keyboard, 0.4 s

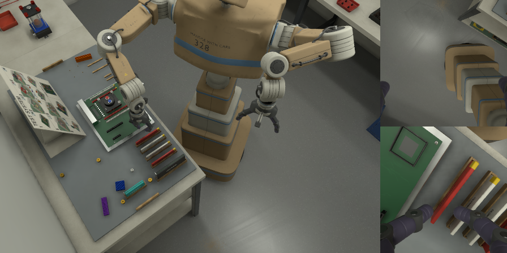R -225 1279 669, 1 100 0, 93 0 -36, 24, tips 0 -21 146, 0 20 146. L 248 1029 556, 0 100 0, -93 0 36, 126, tips 0 75 146, 0 -74 147. Base. Camera 1388, 0 88 47, 100 0 0

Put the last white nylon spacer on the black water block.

L> d1 B 74 92 -4.8
